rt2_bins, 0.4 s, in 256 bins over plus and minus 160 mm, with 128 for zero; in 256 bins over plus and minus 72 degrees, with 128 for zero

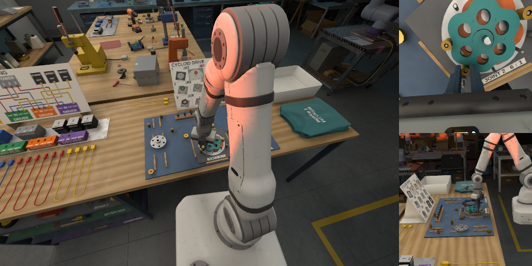R 416 74 56, 1 0 -100, -36 -93 0, 14. Base. Head -6 52. Camera -1 142 708, 61 -7 -79, -11 -99 0

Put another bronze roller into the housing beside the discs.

0 129 129 127 128 128 128 199 128 128 128 128 128
